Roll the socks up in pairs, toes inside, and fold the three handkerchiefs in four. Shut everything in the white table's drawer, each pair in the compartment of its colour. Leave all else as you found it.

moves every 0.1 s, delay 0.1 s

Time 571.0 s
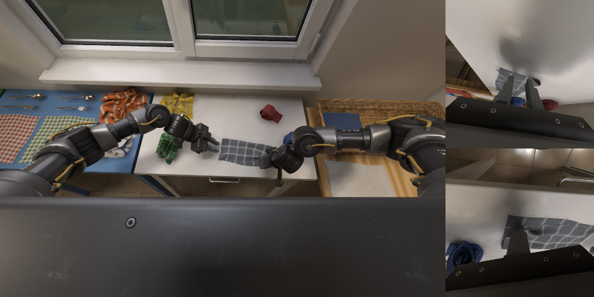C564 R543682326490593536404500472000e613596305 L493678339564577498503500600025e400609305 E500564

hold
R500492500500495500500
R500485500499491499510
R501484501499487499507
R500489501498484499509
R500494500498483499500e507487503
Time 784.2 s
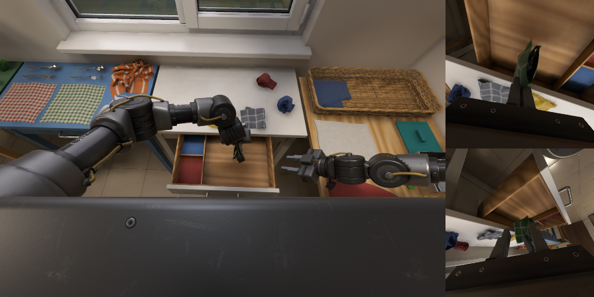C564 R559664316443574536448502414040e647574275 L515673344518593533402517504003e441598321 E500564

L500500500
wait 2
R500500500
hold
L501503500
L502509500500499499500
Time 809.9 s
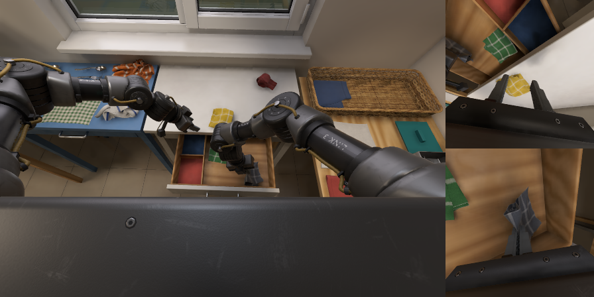C564 R527703319540591493591459497003e539595319 L468665360540588526445500584046e390571322 E500564

R489509499e490513488
R488510500e488514486
R487512500e485514484
R487512501501500500500e484513484
R490510500e488511486
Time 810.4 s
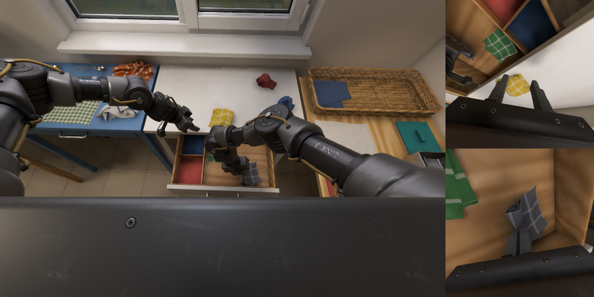C564 R523707319541591493591459497003e533601313 L468665360540588526445500584046e390572322 E500564

R493506500e492508490
R496503500
hold
hold
hold
R502499499500500500510
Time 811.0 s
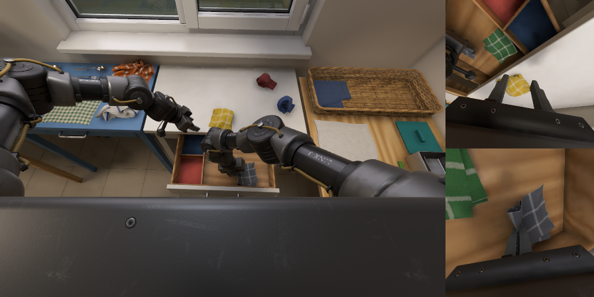C564 R519711319541591494591459497003e529604309 L468665360540588526445500584046e390571322 E500564

R504499499499500500516
R505498499
R505498500500500500514
R504498500
R504498500
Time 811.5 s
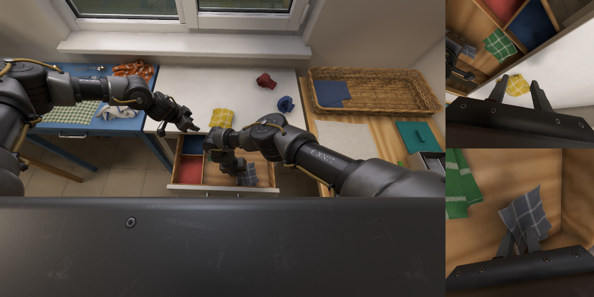C564 R520710319541591493591459497024e532604310 L468665360540588526445500584046e390571322 E500564

R502499500
R499500500
R494500500500500502500
R489499500500500504500
R483498501500500507500
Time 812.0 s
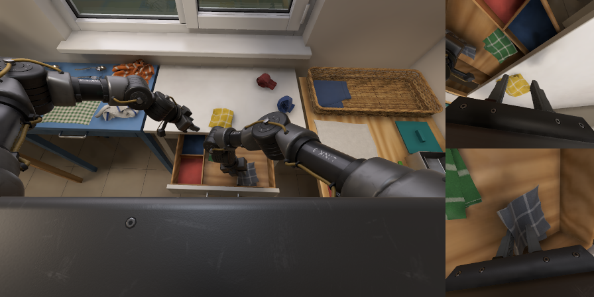C564 R520710319540592493592460497024e533603311 L468665360540588526445500584046e390571322 E500564

R480497500500500508500
R479495500500500509500
R481493500500500510500
R488489501500500510500
R494485501500500509500
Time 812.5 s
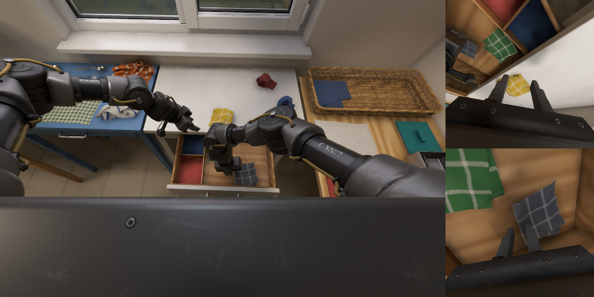C564 R511708319528596494596472497024e537601315 L468665360540588526445500584046e390571322 E500564

R498481502501500508500
R500480501500500508500
R500480501500500507500
R500480501500501506500
R501480502500500505500
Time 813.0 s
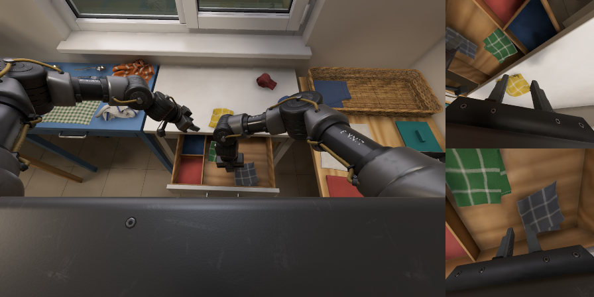C564 R509699320512599494599488497024e551595322 L468665360540588526445500584046e390571322 E500564

R502480502500500504500
R503484501499500503500
R502490500499500503500
R501495500
hold
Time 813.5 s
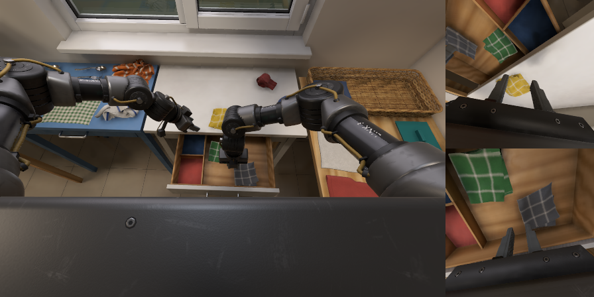C564 R510689321504600494600496497024e560590326 L468665360540588526445500584046e390571322 E500564

hold
hold
R499500501500504500500
R498501502500509500497e497500500
R496502503500514499500
R495503503501516499500
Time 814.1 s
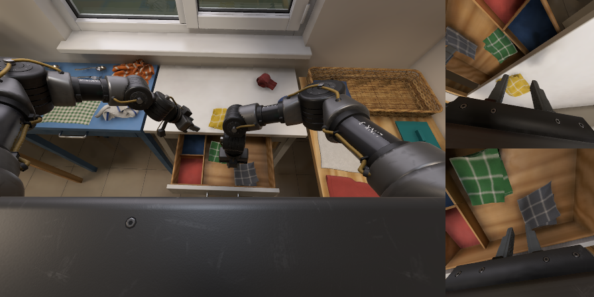C564 R509689321503600494600497491024e560590326 L468665360540588526445500584046e390571322 E500564

R494504503501517500500
R495504504501517500496
R495504504500518500500
R495505504500518500500
R495506504501517499500
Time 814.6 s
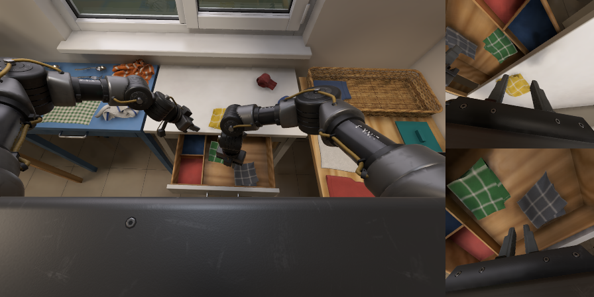C564 R506691323502600494592496460017e559593324 L468665360540588526445500584046e390571322 E500564

R495506503501517499496
R496506504501517500500
R496507505500517500500
R496507504500517500500
R496507504501517500497
